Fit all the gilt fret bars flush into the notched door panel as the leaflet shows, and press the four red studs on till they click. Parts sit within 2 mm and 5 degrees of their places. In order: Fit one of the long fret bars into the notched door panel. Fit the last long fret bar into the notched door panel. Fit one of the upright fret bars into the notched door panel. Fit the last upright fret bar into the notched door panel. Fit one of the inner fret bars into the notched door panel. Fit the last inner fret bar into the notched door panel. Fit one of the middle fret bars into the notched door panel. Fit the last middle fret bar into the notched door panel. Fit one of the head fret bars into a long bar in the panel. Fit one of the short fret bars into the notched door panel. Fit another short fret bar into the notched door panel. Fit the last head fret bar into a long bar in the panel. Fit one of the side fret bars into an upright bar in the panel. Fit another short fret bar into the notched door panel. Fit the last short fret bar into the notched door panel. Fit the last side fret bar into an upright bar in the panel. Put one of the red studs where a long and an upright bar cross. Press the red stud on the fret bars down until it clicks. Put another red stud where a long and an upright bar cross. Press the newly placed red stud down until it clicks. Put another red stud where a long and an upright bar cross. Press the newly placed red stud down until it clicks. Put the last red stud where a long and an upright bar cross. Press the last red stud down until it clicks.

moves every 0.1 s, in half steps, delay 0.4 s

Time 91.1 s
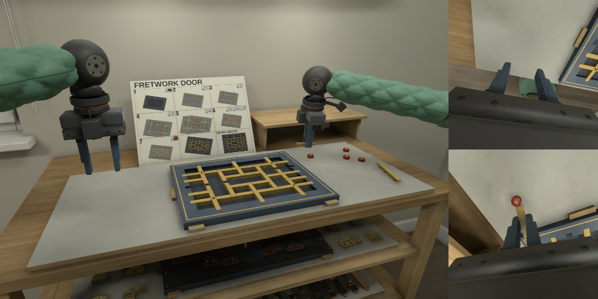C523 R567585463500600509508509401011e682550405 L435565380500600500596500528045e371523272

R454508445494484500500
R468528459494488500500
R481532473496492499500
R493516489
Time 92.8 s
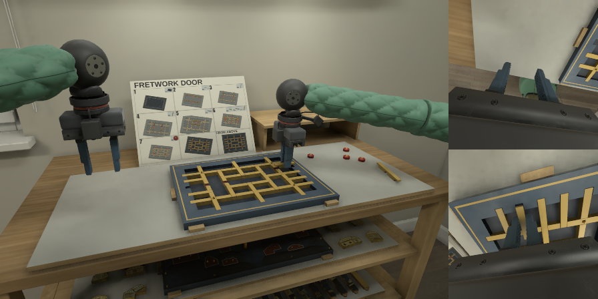C523 R546592440500600500528500404011e668555411 L435565380500600500596500528045e371523272

R501506498
hold
hold
R502502499499500502510
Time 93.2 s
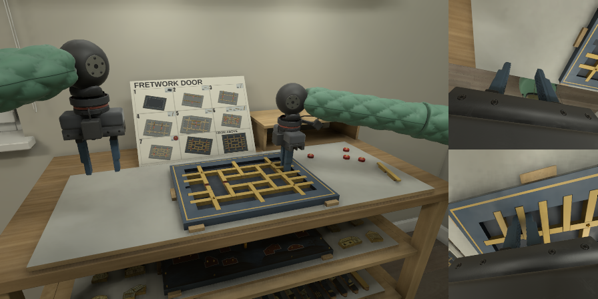C523 R546595440500600500528500404011e668556411 L434565380500600500596500528045e371523272

hold
hold
hold
R501484498500500500500e488490505
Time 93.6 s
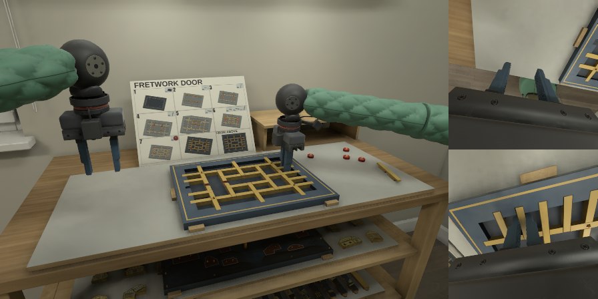C523 R546595440500600500528500404011e668556411 L435565380500600500596500528045e371523272

R501458498
R513446498500494500500
R533458495500482500500
R554478493500472500500
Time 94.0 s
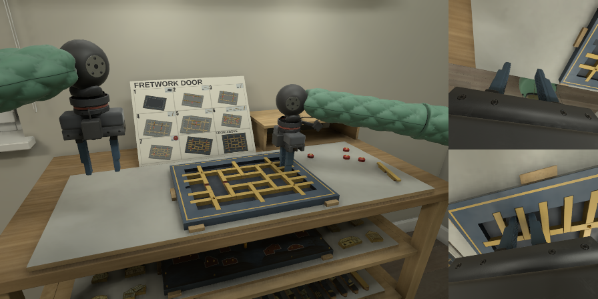C523 R546596440500600500528500404021e668557411 L435565380500600500596500528045e371523272

R571490492500468500500
R582496491500466500500
R583498489500464500500e566500465
R581498488500464500500
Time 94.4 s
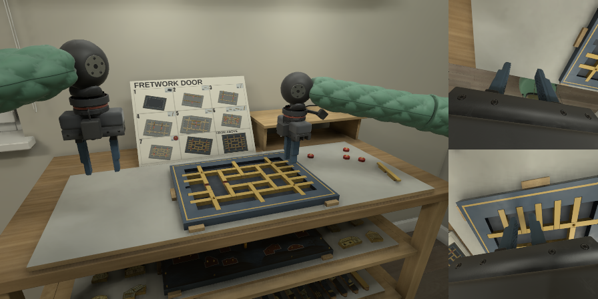C523 R551587440500600500537500407021e671552410 L434565380500600500596500528045e371523272

R581496488500466500500
R583498489498466499500
R582498491498464499500
R580498490500464500500
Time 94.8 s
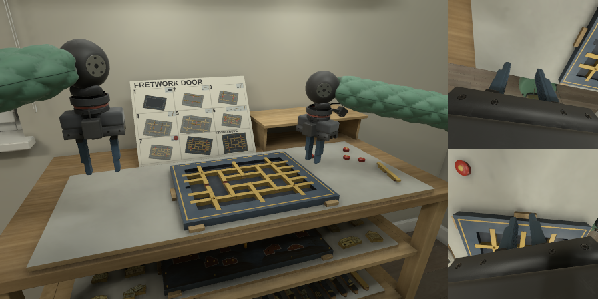C523 R570586437500600500563500422021e689552401 L435565380500600500596500528045e371523272

R581498488500466500500
R581498488500466500500e556496452
R581498488500464500500
R582496491500464500500
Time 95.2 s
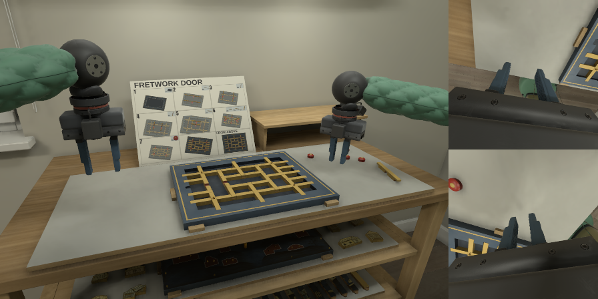C523 R586587436500600500580500439021e700553393 L435565380500600500596500528045e371523272

R580496490500466500500
R578496490501466498500
R572498490501466498500
R561510491500468500500
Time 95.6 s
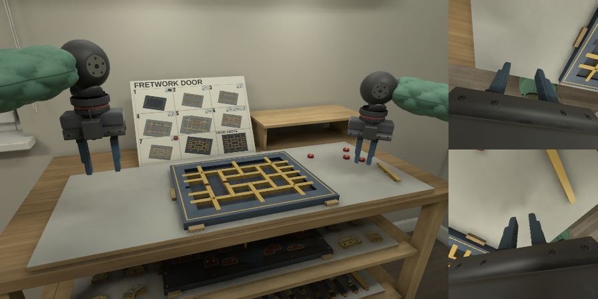C523 R606587433499600500594501466021e717552377 L435565380500600500596500528045e371523272

R544528492500474500500
R526530495500484500500
R511514497
hold
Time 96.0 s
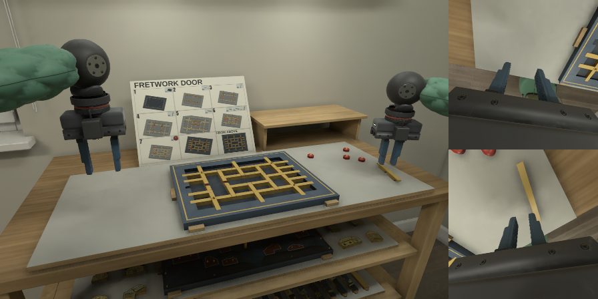C523 R621587431500600500600500491021e727553365 L435565380500600500596500528045e371523272

R499496498501500498500
hold
R499496498500500500500
R499504498
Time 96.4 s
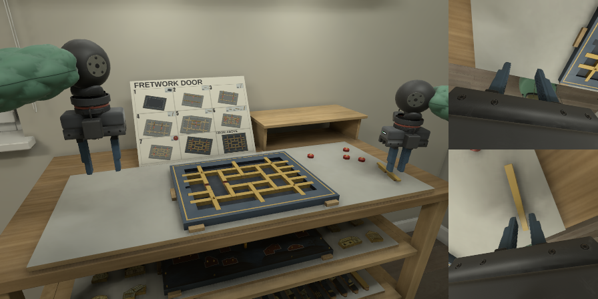C523 R625592431499600500600501499021e730554362 L435565380500600500596501528045e371523272

R499514498
R499522498500498500500e496502505
R498522499e493500508
R499516498
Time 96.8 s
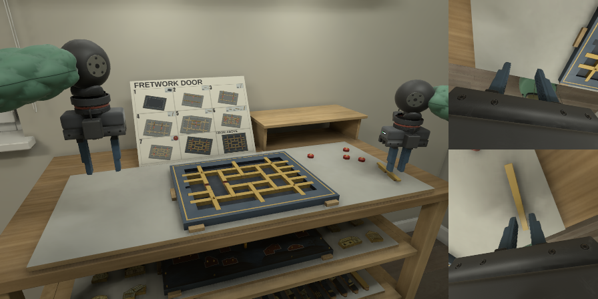C523 R625592431500600500600500499021e730554362 L435565380500600500596501528045e371523272

hold
hold
hold
hold
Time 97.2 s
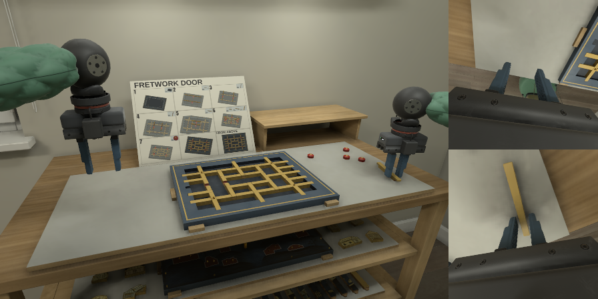C523 R625597431500600500600500500021e730554362 L435565380499600500596501528045e371523272

hold
hold
R498496499
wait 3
R501498498500500500479
hold
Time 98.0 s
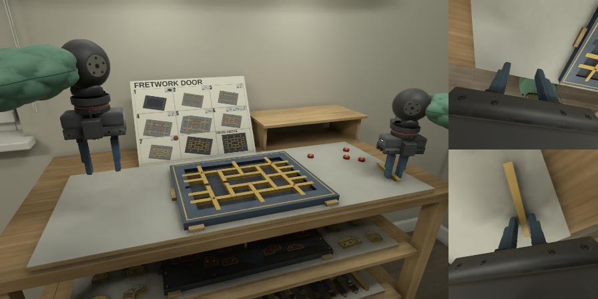C523 R624597431500600500600500500021e730554362 L435565380500600500596501528045e371523272

hold
R499496498
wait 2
R501484498
R501460498
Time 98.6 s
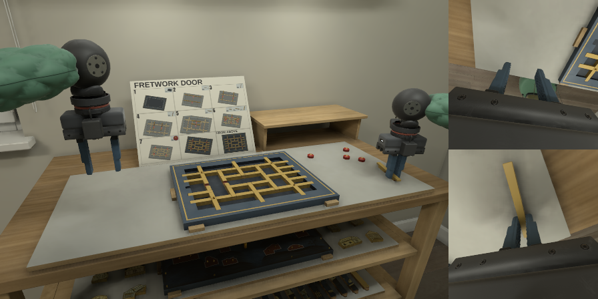C523 R624597431500600500600500500011e730554362 L435565380500600500596501528045e371523272

R487444496500494500500
R464444494500482500500
R438462492500472500500
R420482489500466500500
R410494488500464500500e440502570 Le502500509
